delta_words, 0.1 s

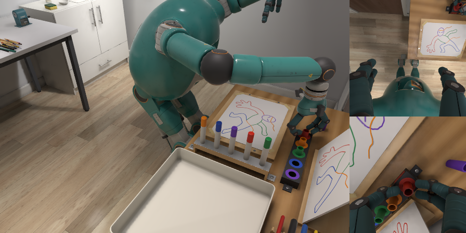R 427 586 678, 8 100 -1, 97 -7 25, 27, tips 0 -23 129, 12 21 131, -12 22 131. L 353 297 1028, 0 100 0, -51 0 -86, 126, tips 0 75 145, 12 -74 147, -12 -74 147. Base. Camera 1424, -1 60 80, 100 1 0

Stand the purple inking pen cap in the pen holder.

R right 1 up 22 close 1i500500500m500500500 L right 0
